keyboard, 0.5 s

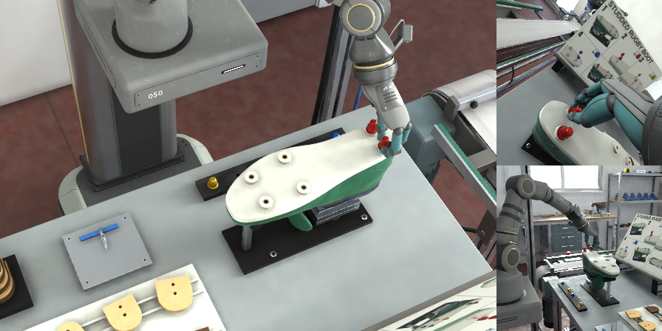R 266 1019 786, 0 100 2, 41 2 -91, 7, tips 12 29 104, 20 47 105, 4 51 105. Base. Camera 1223, 4 81 58, 100 -5 0

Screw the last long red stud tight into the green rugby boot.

> d1 s1 k1 e28 x7 middle 0 -1 0
